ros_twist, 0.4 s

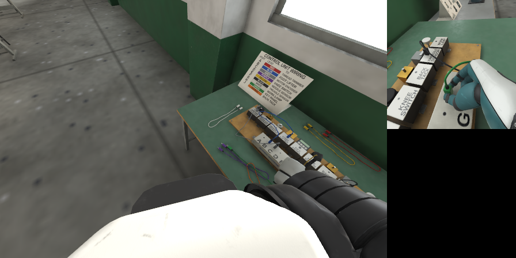R 76 -632 90, 26 -64 -73, -95 -32 -6, 2, tips 15 36 124, 15 60 126, 7 45 63, -10 43 56, -22 42 51. Base. Head -12 57. Camera 56 -21 783, 53 -11 -84, -21 -98 0

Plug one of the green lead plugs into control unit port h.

twist: {linear: {x: 0.001, y: 0.001, z: -0.007}, angular: {x: 0.00, y: 0.00, z: 0.00}}
gripper: {position: 0.000}
thumb: {thumb_x: 0.000, thumb_y: 0.000, thumb_z: 0.000}
index: {index_x: 0.000, index_y: 0.000, index_z: 0.000}
middle: {middle_x: 0.000, middle_y: 0.000, middle_z: 0.000}
ring: {ring_x: 0.000, ring_y: 0.000, ring_z: 0.000}
little: {little_x: 0.000, little_y: 0.000, little_z: 0.000}
cmd_vel: {linear: {x: 0.000, y: 0.000}, angular: {z: 0.000}}
head: {pan: 0.00, tilt: 0.00}
